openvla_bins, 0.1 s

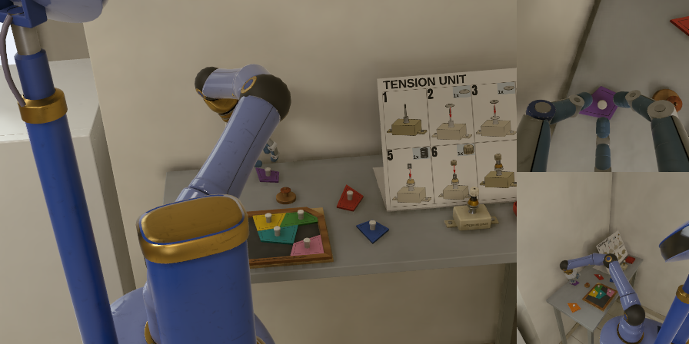R 18 -40 1841, 50 64 59, -9 71 -70, 31, tips 0 -23 147, 20 11 147, -20 12 147. Camera 994, -7 -85 -52

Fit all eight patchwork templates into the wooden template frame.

128 128 128 128 128 128 55 128 128 128 128 128 128 128 128 128
